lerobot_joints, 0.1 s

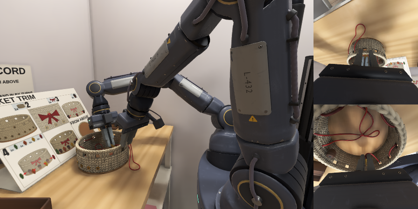R joints -10 59 21 56 -15 90 -117, 522 1 73, -36 22 -91, -52 -85 0, 7. L joints -30 18 0 116 -33 35 26, 434 42 110, 39 -18 -90, 43 90 0, 19. Torso joints 402. Base. Camera 213 520 347, 22 -95 -20, -97 -23 1
{"right_j1.pos": -9.7, "right_j2.pos": 58.5, "right_j3.pos": 21.3, "right_j4.pos": 55.8, "right_j5.pos": -15.2, "right_j6.pos": 90.2, "right_j7.pos": -117.2, "right_grip.pos": 6, "left_j1.pos": -30.4, "left_j2.pos": 17.6, "left_j3.pos": -0.3, "left_j4.pos": 115.6, "left_j5.pos": -32.9, "left_j6.pos": 35.0, "left_j7.pos": 25.7, "left_grip.pos": 17, "t1.pos": 402.0, "forward.pos": 0.0, "left.pos": 0.0, "turn_left.pos": 0.0}

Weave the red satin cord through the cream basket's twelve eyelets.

{"right_j1.pos": -11.9, "right_j2.pos": 63.1, "right_j3.pos": 22.3, "right_j4.pos": 48.5, "right_j5.pos": -18.6, "right_j6.pos": 97.4, "right_j7.pos": -127.3, "right_grip.pos": 0, "left_j1.pos": -36.3, "left_j2.pos": 20.7, "left_j3.pos": -5.0, "left_j4.pos": 117.7, "left_j5.pos": -39.3, "left_j6.pos": 32.9, "left_j7.pos": 41.3, "left_grip.pos": 17, "t1.pos": 402.0, "forward.pos": 0.1, "left.pos": -0.2, "turn_left.pos": 0.0}
